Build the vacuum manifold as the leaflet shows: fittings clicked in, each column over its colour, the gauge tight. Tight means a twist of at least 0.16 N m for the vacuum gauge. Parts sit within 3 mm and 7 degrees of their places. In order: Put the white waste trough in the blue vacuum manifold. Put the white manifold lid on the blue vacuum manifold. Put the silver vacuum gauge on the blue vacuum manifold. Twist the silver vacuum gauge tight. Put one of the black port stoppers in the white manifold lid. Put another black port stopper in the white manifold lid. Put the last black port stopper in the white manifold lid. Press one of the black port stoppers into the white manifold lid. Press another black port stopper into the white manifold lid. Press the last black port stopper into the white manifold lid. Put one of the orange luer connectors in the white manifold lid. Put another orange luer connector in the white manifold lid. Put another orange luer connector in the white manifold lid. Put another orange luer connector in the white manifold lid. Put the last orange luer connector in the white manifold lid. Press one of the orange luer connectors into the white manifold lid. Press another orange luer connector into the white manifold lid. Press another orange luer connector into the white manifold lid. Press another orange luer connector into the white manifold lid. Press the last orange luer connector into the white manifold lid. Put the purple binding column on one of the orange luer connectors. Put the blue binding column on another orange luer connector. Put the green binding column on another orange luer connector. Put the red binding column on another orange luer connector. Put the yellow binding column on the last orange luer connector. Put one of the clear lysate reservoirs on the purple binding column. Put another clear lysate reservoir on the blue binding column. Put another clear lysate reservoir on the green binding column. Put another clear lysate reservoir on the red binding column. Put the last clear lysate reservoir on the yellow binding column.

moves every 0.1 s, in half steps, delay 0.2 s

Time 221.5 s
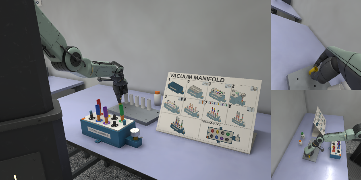C518 R468618585501600507511493599005t519538649i521573651m508552590r487548580e428535480

Rm500500496r500500496
Ri502485495m500500496r500500497
Rm500500496r500500497
Rm500500496r500500497
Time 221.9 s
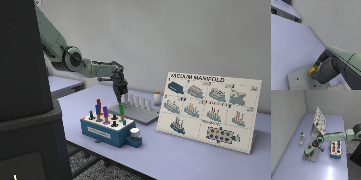C518 R468619585501600507511493599003t519540648i522572649m508552585r487548575e428535480

R500496500m500500496r500501497
R500480500m500500496r500501497
R498464496
R497454480m500501497r500501497
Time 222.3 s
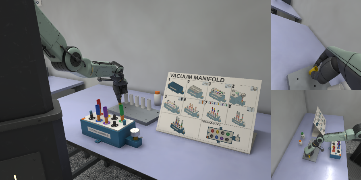C518 R468618585501600507511493599003t519540648i521572650m508552580r487549571e428535479

R496452463500502500500
R494454451
R491460437500502500500m500501499r500502499
R489466427499504501500
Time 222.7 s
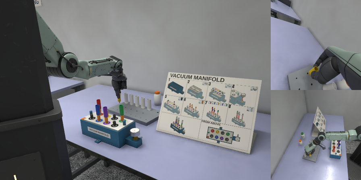C518 R467608579501600507512493599003t519540648i521572650m508553576r487550568e423542470

R486468416
R487466406499504501500
R486468399
R484470397500504500500
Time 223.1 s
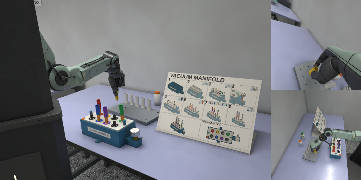C518 R464600562501600507514492599004t519540648i521572650m508554576r487552567e415550454

R484472397
R486474399499504501500
R486476401
R487478403496504502500
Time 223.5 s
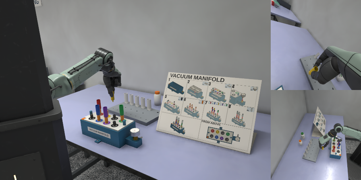C518 R461593539502600508517491598004t519540648i521572650m508554576r487552567e406555437

R489482413
R489488424499502501500
R490494438
R493500452
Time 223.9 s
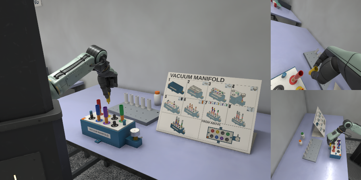C518 R458588519502600508520492598004t519540648i521572650m508554576r487552567e396556425

R496506472
R498512487497502500500
R500510497
hold
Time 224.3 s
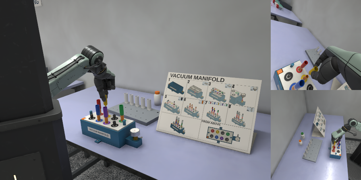C518 R457588510501600508520492598004t519540648i521572650m508554576r487552567e392556422

hold
hold
R501506499
R503512497503500500500
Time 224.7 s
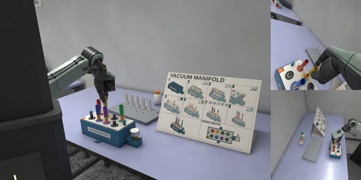C518 R457589510501600507521493598004t519540648i521572650m508554576r487552567e392556422

R503514497
R501510499
R500508500
R500508500
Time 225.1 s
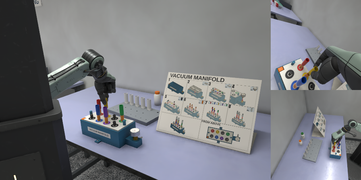C518 R457592510501600508521492597004t519540648i521572650m508554576r487552567e391556421

R500510500
R500512500
R500510500
R500508500
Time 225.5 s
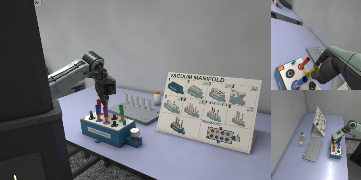C518 R457594510501600508521492597004t519540648i521572650m508554576r487552567e390556421

hold
hold
R500502500t502511497i502488496
Rt501504499i501496499
Rt500499500i500501500
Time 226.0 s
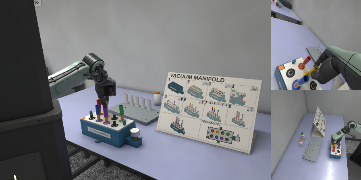C518 R458595510501600508521492597005t519540648i521572650m508554576r487552567e390556421

R500500500
Rt500499500i500501500
R500498500t500499500
Rt500497500i499503500
R500494500t500492500i498508499m500498503r500498503
R500480500t500491501i498509500m500499505r500497507
R501462501i499507500m500499509r500497508
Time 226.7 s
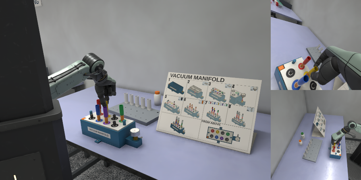C518 R457595510501600508521492597011t519535648i521577650m509554576r487551568e390556421

R507442507500502500500m500499509r500499507
R517434516500506500500t500498500m500498505r500500505
R541464538499510501500m499499504r500500504
R563500559499514501500m499500503
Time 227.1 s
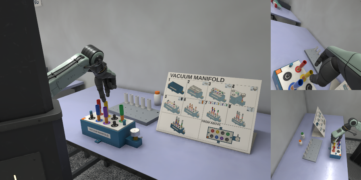C518 R459583511502600508523492597020t519529649i520584650m509551586r487549577e394556424

R571520570500518500500
R573524571500520500500m500501501
R573524569501518499500m500501501
R571524567501518499500
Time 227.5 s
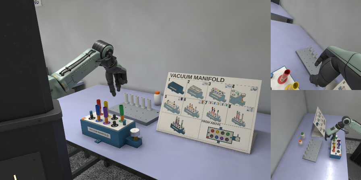C518 R474585526502600507535493593021t519528649i520585650m508551589r487548580e407555435

R571524567501518499500
R571524567500518497500
R571524570500520497500
R571524570501520499500
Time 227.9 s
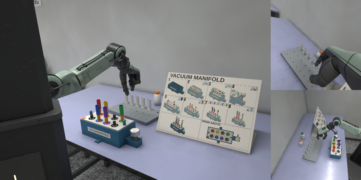C518 R488590539502600507546493589021t519528649i520585650m508552589r487548580e416552445

R568524565501518499500
R564524560501516496500
R554528551501514496500
R541532538501512499500
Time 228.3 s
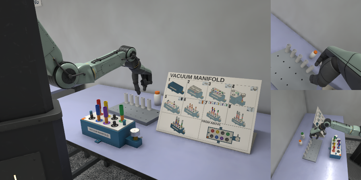C518 R505596555503600505559494580021t519528649i520585650m508552589r487548580e431543462

R525538523501508499500
R510538510501504499500
R501532501
R500520500
